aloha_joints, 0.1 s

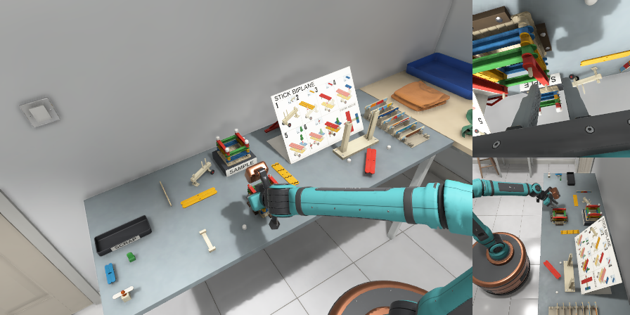R joints -9 -12 128 -52 30 70, 643 -1 102, 69 -30 -66, 39 92 0, 32. Base. Camera 214 519 902, 51 -53 -67, -77 -63 -9
[-0.152, -0.212, 2.237, -0.905, 0.530, 1.221, 0.29, 0.000, 0.000, 0.000]

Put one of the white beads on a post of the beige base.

[-0.306, -0.202, 2.255, -0.958, 0.663, 1.411, 0.29, 0.000, 0.000, 0.000]
